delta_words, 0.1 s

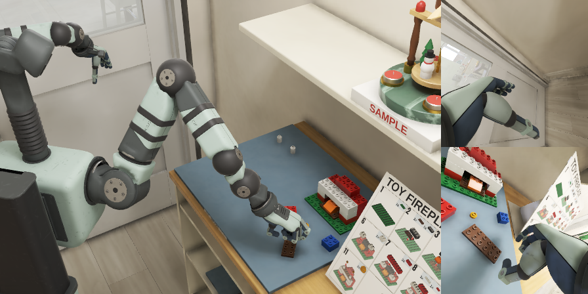R 115 993 921, 2 100 0, 96 -2 -27, 27, tips 13 12 91, 13 67 92, 5 37 62, -8 34 56. L -418 829 1498, 0 100 0, -28 0 -96, 81, tips 13 10 103, 18 -89 104, 3 -89 105, -11 -90 102. Base. Camera 1063, -3 61 80, 100 5 0

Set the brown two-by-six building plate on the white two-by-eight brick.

R down 8 near 1 close 1t500500501i500500500m499500500r500500500 L right 0 B500500500
